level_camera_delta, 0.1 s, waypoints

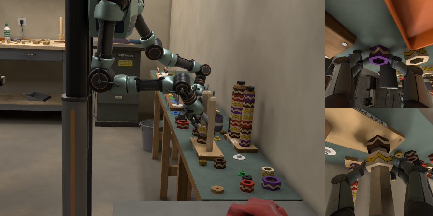R 200 506 1745, 46 82 35, -59 -1 81, 49, tips 0 -33 145, 12 34 146, -12 34 146. L 184 571 2275, -25 86 -43, 86 0 -50, 35, tips 0 26 145, 12 -26 146, -12 -25 146. Base. Camera 594, 1 24 97, 100 -5 0

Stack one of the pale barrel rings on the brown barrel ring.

R500513500499502500486t500524493i500479495m500479495 L500500501500500500486t500485495i500512496m500513496 B500499500
